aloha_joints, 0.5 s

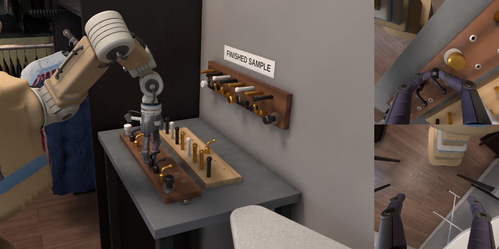R joints 161 5 -117 89 -77 67 75, 324 -123 1105, 0 0 -100, 0 100 0, 126, tips 0 -74 146, 0 74 147. L joints 137 -4 98 136 58 27 63, 217 461 900, 2 -5 -100, -31 95 -6, 10, tips 0 10 144, 0 -16 146. Torso joints 382. Base. Camera 919 -323 1423, -55 75 -36, 81 59 1
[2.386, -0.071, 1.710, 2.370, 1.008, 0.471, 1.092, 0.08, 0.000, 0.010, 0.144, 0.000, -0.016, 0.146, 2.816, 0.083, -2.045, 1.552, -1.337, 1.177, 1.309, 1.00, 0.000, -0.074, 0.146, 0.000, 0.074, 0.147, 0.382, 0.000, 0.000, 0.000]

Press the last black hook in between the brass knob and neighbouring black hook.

[2.354, -0.054, 1.737, 2.373, 1.009, 0.424, 1.093, 0.00, 0.000, -0.026, 0.117, 0.000, 0.037, 0.101, 2.815, 0.078, -2.052, 1.544, -1.337, 1.181, 1.303, 1.00, 0.000, -0.074, 0.146, 0.000, 0.074, 0.147, 0.381, 0.000, 0.000, 0.000]
